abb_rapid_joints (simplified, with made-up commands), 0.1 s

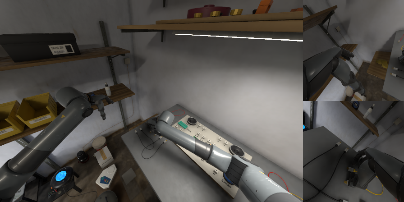R joints 39 30 -53 93 35 -57 23, 604 -3 871, 0 0 -100, 79 61 0, 12, tips 17 26 108, 26 66 109, 6 44 75, -13 40 66. L joints 18 53 -9 124 43 -76 41, 589 261 1081, 15 -17 -97, -99 0 -15, 96, tips 17 13 122, 29 -106 123, 6 -107 125, -13 -41 67. Torso joints 700. Base. Head 0 36. Camera 138 0 1470, 81 0 -59, 0 -100 0
T_ROB_R: MoveAbsJ [39.0,29.9,-53.0,93.4,35.0,-57.4,23.3], v10, fine, tool0;
T_ROB_R: g_MoveTo 12.4;
T_ROB_R: Set_thumb [17.2,26.1,107.8];
T_ROB_R: Set_index [25.7,66.3,108.9];
T_ROB_R: Set_middle [5.6,43.8,75.3];
T_ROB_R: Set_ring [-13.1,39.9,66.4];
T_ROB_L: MoveAbsJ [18.1,53.3,-9.0,123.5,42.9,-75.8,41.1], v10, fine, tool0;
T_ROB_L: g_MoveTo 96.0;
T_ROB_L: Set_thumb [16.8,13.0,121.8];
T_ROB_L: Set_index [29.1,-106.0,123.5];
T_ROB_L: Set_middle [5.6,-106.9,124.6];
T_ROB_L: Set_ring [-13.1,-40.6,66.5];
Set_torso [699.7];
Set_base [0.0,0.0,0.0];
Set_head [0.1,36.0];

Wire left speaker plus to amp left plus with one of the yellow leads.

T_ROB_R: MoveAbsJ [38.7,29.6,-53.3,93.0,34.5,-56.9,23.4], v40, fine, tool0;
T_ROB_R: g_MoveTo 12.6;
T_ROB_R: Set_thumb [17.2,26.1,107.5];
T_ROB_R: Set_index [25.7,66.8,109.1];
T_ROB_R: Set_middle [5.6,43.8,75.4];
T_ROB_R: Set_ring [-13.0,39.9,66.3];
T_ROB_L: Set_thumb [16.9,12.6,122.0];
T_ROB_L: Set_ring [-12.9,-39.7,67.1];
